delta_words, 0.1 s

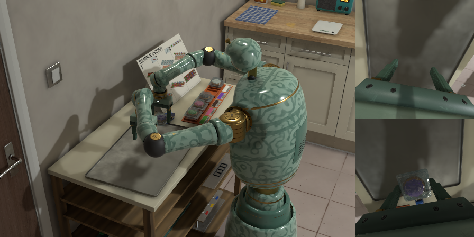R -92 1201 1944, 0 100 0, -92 0 40, 74. L -157 1186 1745, -1 100 1, 92 1 -40, 84. Base. Camera 1275, 0 53 85, 100 1 0

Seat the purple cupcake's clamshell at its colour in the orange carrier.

R right 23 up 26 away 31 cw 8 close 3 L right 8 down 1 away 20 tipaway 0 B500500500
